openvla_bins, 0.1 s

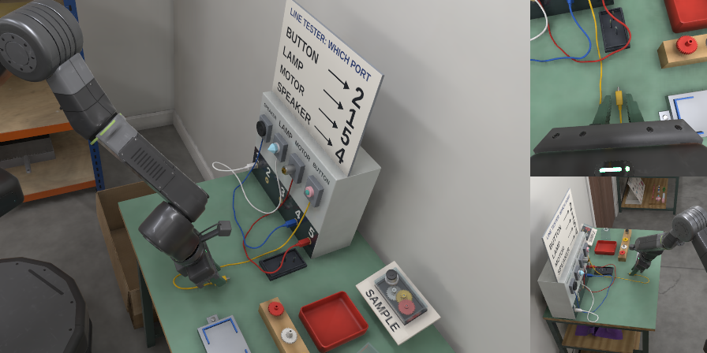R -106 218 996, 34 54 77, 38 67 -64, 26. Base. Camera 1635, 13 -73 -67

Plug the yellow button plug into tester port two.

129 129 130 128 128 128 60 128 128 128
